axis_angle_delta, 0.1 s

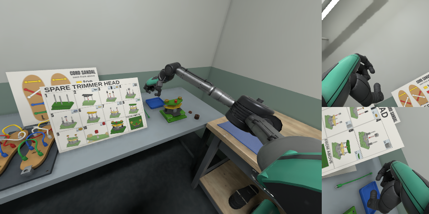R 678 -272 168, 24 -15 -96, 77 63 10, 15, tips 17 26 107, 17 68 108, 6 44 74, -10 40 66, -21 39 60. L 479 233 599, 76 0 -65, -65 0 -76, 15, tips 17 -26 106, 17 -68 108, 7 -43 74, -10 -40 66, -21 -39 59. Base. Head -27 28. Camera 135 -41 472, 73 -40 -55, -44 -89 5

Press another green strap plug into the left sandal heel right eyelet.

right position: 0.6 -0.1 -5.5; rotation: -0.17 0.73 0.67 5.3; thumb: 0.0 0.0 0.0; index: 0.0 0.0 0.0; middle: 0.0 0.0 0.0; ring: 0.0 0.0 0.0; little: 0.0 0.1 0.0
left position: 0.0 0.0 0.0; gripper: 1.5; thumb: 0.0 0.0 0.0; index: 0.0 0.0 0.0; middle: 0.0 0.0 0.0; ring: 0.0 0.0 0.0; little: 0.1 0.0 0.0
base: 0.0 0.0 0.0
